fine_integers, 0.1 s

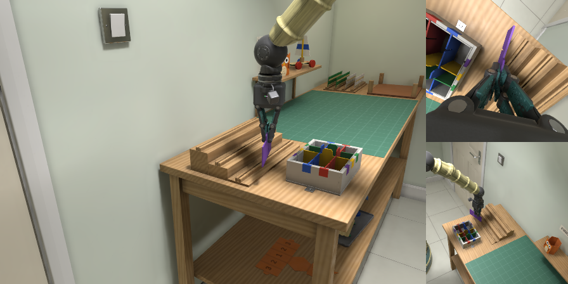R 755 79 126, 0 0 -100, 57 82 0, 2. Camera -51 469 441, 90 -25 -35, -28 -96 -3
75494,7936,12576,9449,29936,-27,236

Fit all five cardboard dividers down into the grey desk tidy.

72960,4701,14414,4297,31167,-55,0
